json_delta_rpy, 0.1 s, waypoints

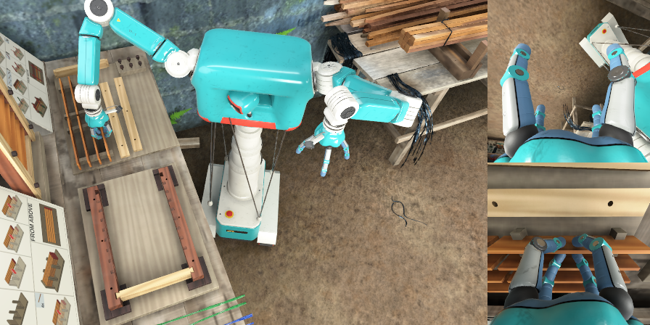R 210 -571 55, 0 0 -100, 96 -29 0, 18, tips 0 -15 123, 16 0 123, 0 16 124, -16 0 123. L 415 237 344, 0 0 -100, 0 -100 0, 126, tips 0 73 123, 73 0 123, 0 -73 123, -73 0 123. Base. Camera 1142 13 1253, -59 -1 -81, -10 99 6

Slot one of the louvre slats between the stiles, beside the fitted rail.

{"right": {"rotation": {"roll": 0.0, "pitch": -0.8, "yaw": 0.0}, "grip": 0.00, "thumb": {"thumb_x": 0.0, "thumb_y": 6.5, "thumb_z": 0.0}, "index": {"index_x": -7.4, "index_y": 0.0, "index_z": 0.0}, "middle": {"middle_x": 0.0, "middle_y": -7.6, "middle_z": 0.0}, "ring": {"ring_x": 6.3, "ring_y": 0.0, "ring_z": 0.0}}, "left": {"position": {"x": -0.7, "y": 0.9, "z": -0.5}, "rotation": {"roll": 0.1, "pitch": -0.2, "yaw": 0.5}}}
